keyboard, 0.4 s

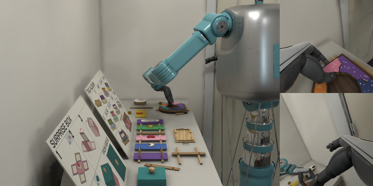R 393 325 1967, -89 35 -29, -38 -24 89, 96, tips 15 -12 123, 21 106 124, 4 106 125. L 166 526 1928, 41 91 -8, -21 1 -98, 18, tips 14 -24 125, 15 -70 125, 6 -44 63. Base. Camera 552, 0 24 97, 100 2 0

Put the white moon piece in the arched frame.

L> r2 z4 thumb 1 -1 0 middle 0 1 7
